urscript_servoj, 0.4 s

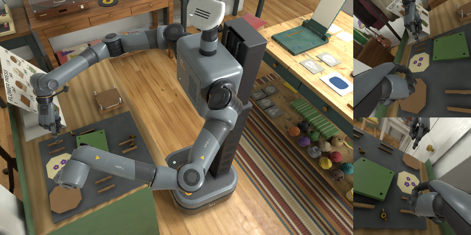R joints 72 41 -59 61 99 -67 -39, 709 -134 88, -4 -7 -100, 38 92 -8, 0, tips 35 77 94, 30 110 121, 6 40 65, -13 37 60. L joints 55 50 -37 84 81 -75 -20, 671 194 123, -5 6 -100, -58 81 8, 0, tips 36 -77 95, 30 -110 121, 6 -41 65, -13 -37 60. Torso joints 648. Base. Camera 495 723 1046, -25 -57 -78, -92 40 0
servoj([1.2537, 0.7170, -1.0325, 1.0676, 1.7263, -1.1636, -0.6893]) # right
rq_move(255) # right
set_thumb([0.035, 0.077, 0.094]) # right
set_index([0.030, 0.110, 0.121]) # right
set_middle([0.006, 0.040, 0.065]) # right
set_ring([-0.013, 0.037, 0.060]) # right
servoj([0.9543, 0.8656, -0.6459, 1.4583, 1.4073, -1.3021, -0.3440]) # left
rq_move(255) # left
set_thumb([0.036, -0.077, 0.095]) # left
set_index([0.030, -0.110, 0.121]) # left
set_middle([0.006, -0.041, 0.065]) # left
set_ring([-0.013, -0.037, 0.060]) # left
set_torso([0.648])
set_base([0.000, 0.000, 0.0000])

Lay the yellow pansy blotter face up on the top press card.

servoj([1.2632, 0.5940, -1.0395, 0.8880, 1.6944, -1.1211, -0.7384]) # right
set_thumb([0.035, 0.078, 0.094]) # right
set_index([0.030, 0.111, 0.121]) # right
set_middle([0.006, 0.040, 0.066]) # right
set_ring([-0.013, 0.038, 0.060]) # right
servoj([1.0833, 0.6134, -0.7312, 1.0491, 1.4131, -1.2522, -0.6353]) # left
set_thumb([0.035, -0.077, 0.095]) # left
set_middle([0.006, -0.041, 0.064]) # left
set_base([0.000, 0.000, -0.0006])
